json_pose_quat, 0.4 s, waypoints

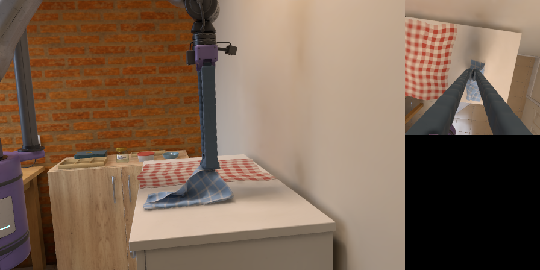R 683 362 1056, 1 0 -100, 71 -70 1, 2. Camera 1233 -377 1254, -61 78 -14, 79 61 -4
{"arm": {"position": [0.683, 0.362, 1.056], "rotation": [0.002, 0.922, 0.387, 0.003], "gripper": 0.002}}

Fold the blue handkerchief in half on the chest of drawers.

{"arm": {"position": [0.672, 0.387, 1.034], "rotation": [-0.001, 0.922, 0.387, 0.004], "gripper": 0.000}}
